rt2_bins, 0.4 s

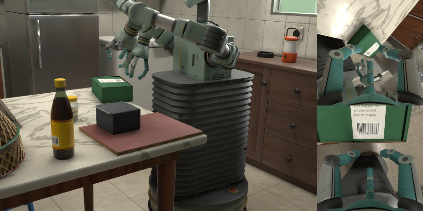R 366 -73 94, 30 -6 -95, -62 -77 -15, 54, tips 0 -35 146, 31 18 147, -30 18 147. L 532 116 206, 11 -60 -80, 92 -23 31, 45, tips 0 30 147, 26 -16 147, -26 -15 147. Base. Camera 1167 1528 453, -49 -83 -27, -86 50 2

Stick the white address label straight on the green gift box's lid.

0 134 126 94 128 128 128 157 128 128 128 128 128 128 128 128 128 128 128 128 128 128 128 174 128 128 128 128 128 128 128 128 128 128 128 128
